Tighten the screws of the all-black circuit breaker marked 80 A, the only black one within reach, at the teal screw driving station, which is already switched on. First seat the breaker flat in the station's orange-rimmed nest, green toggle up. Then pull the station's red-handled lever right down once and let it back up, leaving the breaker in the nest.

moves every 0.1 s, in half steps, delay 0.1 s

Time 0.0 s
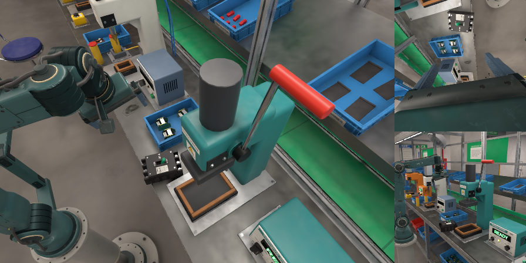C554 R454612346505594532417522449110

hold
R501506504502498499500
R502514507505494495500
R505526512511488488500
R511536515515484481500
R512544517516480477500
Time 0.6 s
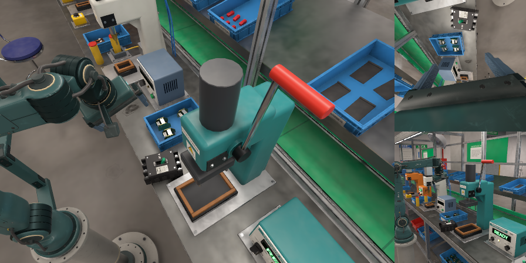C554 R455616347508592538421529446110

R516552520513478470500
R517562523511474462500
R518570521509474457500
R517570516503474453500
R515572516497476454500
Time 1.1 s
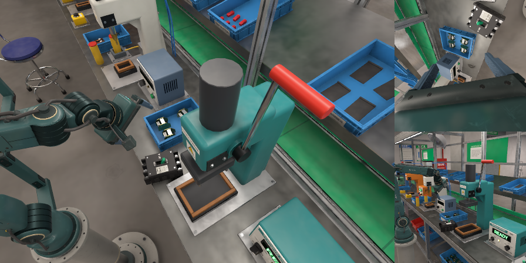C554 R459631353525583551446555436110

R513572514491476454500
R512574511482478454500
R510574509478478455500
R507574506473478460500
R506574501468480463500
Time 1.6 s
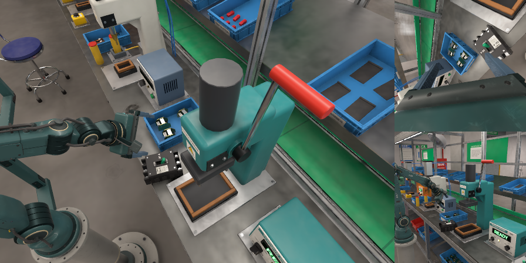C554 R463650356546575548485560421110

R504574499464482469500
R502576499462482472500
R501578496458480477500
R499576496455480483500
R498574493455480491500
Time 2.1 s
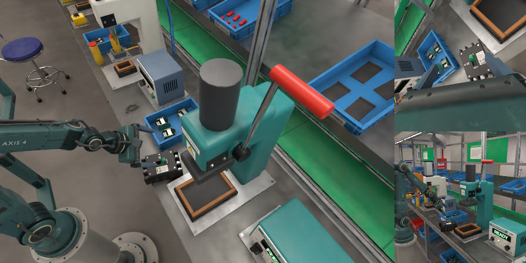C554 R463672355558576530515526405110

R494570490458480496500
R494556492467484498500
R495538495477490501500
R499518498487496501500
R500506498496498501500
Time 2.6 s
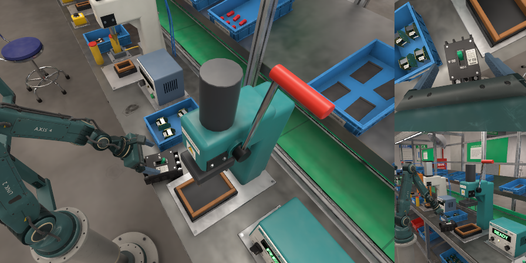C554 R462684353557581517527501404110

hold
hold
hold
R502508500
R503516503500500498500
R507532504501500496500
